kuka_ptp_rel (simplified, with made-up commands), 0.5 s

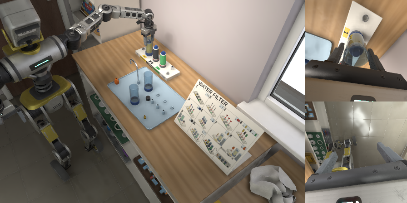R joints -12 112 32 132 -61 89 -129, 288 -283 299, 0 0 -100, 0 -100 0, 110. L joints 66 107 -89 52 -71 77 123, 130 760 146, 0 0 -100, 1 100 0, 63. Torso joints 452. Base. Camera 1129 -305 1111, -45 50 -74, 74 67 0

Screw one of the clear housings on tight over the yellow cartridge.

R: PTP_REL {A1 0.02, A2 -0.04, A3 0.00, A4 -0.06, A5 0.01, A6 0.06, A7 -0.06}
L: PTP_REL {A1 -3.66, A2 0.13, A3 1.53, A4 0.21, A5 2.16, A6 -0.84, A7 27.89}
L: GRIP(46.2)
